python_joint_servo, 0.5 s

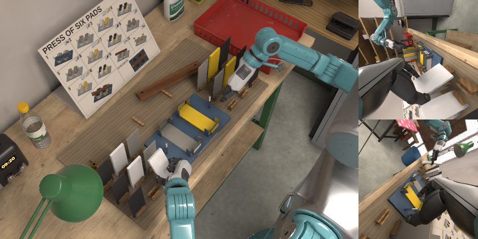R joints 53 37 -32 108 75 -84 -47, 494 -153 1034, 33 0 -94, 1 100 0, 39, tips 15 9 125, 15 84 125, 6 43 74. L joints 26 57 -21 130 63 -51 -61, 483 205 1041, 79 -1 -62, 1 100 0, 34, tips 16 -13 125, 15 -78 125, 6 -45 63. Torso joints 337. Base. Camera 114 597 2107, 35 -43 -83, -79 -62 0
right.servo_j([0.916, 0.647, -0.564, 1.889, 1.312, -1.466, -0.828])
right.gripper.move(0.039)
right.move_thumb(0.015, 0.009, 0.125)
right.move_index(0.015, 0.084, 0.125)
right.move_middle(0.006, 0.043, 0.074)
left.servo_j([0.459, 0.990, -0.366, 2.266, 1.106, -0.890, -1.063])
left.gripper.move(0.034)
left.move_thumb(0.016, -0.013, 0.125)
left.move_index(0.015, -0.078, 0.125)
left.move_middle(0.006, -0.045, 0.063)
torso.move(0.337)
base.move(0.000, 0.000, 0.000)

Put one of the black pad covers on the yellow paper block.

right.servo_j([0.410, 1.029, -0.216, 2.204, 1.343, -1.056, -1.119])
right.move_thumb(0.015, 0.010, 0.125)
left.servo_j([0.868, 0.735, -0.583, 2.041, 1.233, -1.321, -0.839])
left.gripper.move(0.018)
left.move_thumb(0.016, -0.024, 0.123)
left.move_index(0.016, -0.067, 0.124)
